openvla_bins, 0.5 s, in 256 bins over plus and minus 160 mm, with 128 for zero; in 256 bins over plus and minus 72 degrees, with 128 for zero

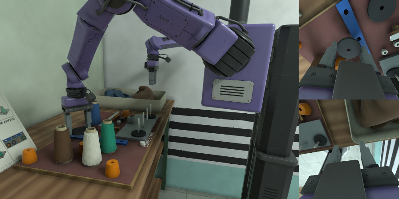R 16 -98 1080, -3 97 23, 22 -22 95, 50. L -261 106 696, -3 97 24, 77 -13 62, 58. Base. Camera 341, 3 -97 -23

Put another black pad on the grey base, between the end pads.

128 128 128 128 128 128 136 204 99 163 128 133 129 139 128 128 128
